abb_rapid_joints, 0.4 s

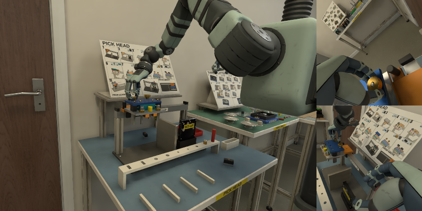R joints 141 73 63 129 45 -28 -31, 379 -148 398, -29 50 -82, 87 50 -1, 35, tips 12 15 104, 20 63 105, 5 64 105, -9 34 55. L joints 136 -9 7 95 49 -49 85, 478 279 275, -1 -1 -100, 33 -94 0, 19, tips 14 -23 104, 20 -55 105, 5 -55 105, -9 -34 51. Torso joints 780. Base. Camera -170 629 401, 79 -58 -21, -58 -81 5
T_ROB_R: MoveAbsJ [140.7,73.3,63.4,129.4,44.8,-28.1,-31.4], vmax, fine, tool0;
T_ROB_R: g_MoveTo 35.4;
T_ROB_R: Set_thumb [12.4,15.5,104.2];
T_ROB_R: Set_index [19.6,63.1,105.2];
T_ROB_R: Set_middle [5.4,63.9,104.9];
T_ROB_R: Set_ring [-8.6,34.1,55.1];
T_ROB_L: MoveAbsJ [135.7,-8.7,6.9,95.4,48.9,-48.9,84.6], vmax, fine, tool0;
T_ROB_L: g_MoveTo 19.5;
T_ROB_L: Set_thumb [13.9,-22.7,104.3];
T_ROB_L: Set_index [19.6,-54.9,105.4];
T_ROB_L: Set_middle [4.6,-54.7,104.7];
T_ROB_L: Set_ring [-8.8,-33.7,50.6];
Set_torso [780.2];
Set_base [0.0,0.0,0.0];

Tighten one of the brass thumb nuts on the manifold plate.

T_ROB_R: MoveAbsJ [140.6,73.1,63.4,129.3,44.8,-28.0,-31.4], vmax, fine, tool0;
T_ROB_R: g_MoveTo 35.5;
T_ROB_R: Set_thumb [12.5,15.4,104.2];
T_ROB_R: Set_index [19.6,63.2,105.1];
T_ROB_R: Set_middle [5.4,64.3,104.9];
T_ROB_R: Set_ring [-8.6,34.2,54.4];
T_ROB_L: MoveAbsJ [143.5,-7.6,7.5,110.4,39.6,-26.2,70.1], vmax, fine, tool0;
T_ROB_L: g_MoveTo 4.0;
T_ROB_L: Set_thumb [14.9,-48.1,94.4];
T_ROB_L: Set_index [17.9,-40.1,100.4];
T_ROB_L: Set_middle [4.6,-44.2,100.2];
T_ROB_L: Set_ring [-8.8,-34.9,47.6];
Set_base [-0.1,0.1,0.0];
